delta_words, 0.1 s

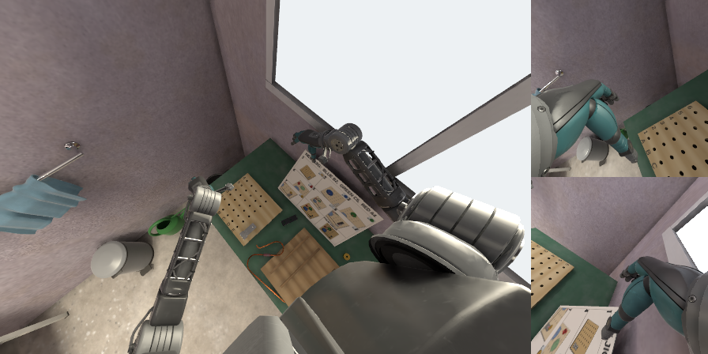R 159 652 369, 0 100 0, -67 0 74, 96, tips 15 -12 123, 21 106 124, 4 106 125, -13 107 122. L -230 690 205, 0 100 0, 67 0 -74, 96, tips 15 12 123, 21 -106 124, 4 -106 125, -13 -107 122. Base. Camera 970, 0 93 36, 100 0 0

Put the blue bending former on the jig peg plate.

Rt500501500i500499500m500499500r500499500
